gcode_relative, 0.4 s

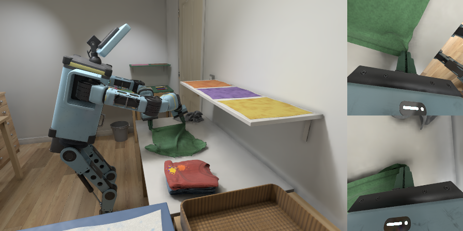R 644 -13 75, 41 24 -88, 91 -14 39, 2. L 397 6 43, 4 4 -100, -100 -8 -4, 3. Base. Camera 182 -1325 598, 27 91 -33, 96 -29 -1

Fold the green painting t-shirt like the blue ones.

T1 G91 G1 X-17.7 Y5.2 Z-9.1 A-0.2 B-0.1 C0.0 S0.0
T2 G91 G1 X-22.0 Y5.3 Z6.4 A3.4 B2.0 C-4.0 S4.1
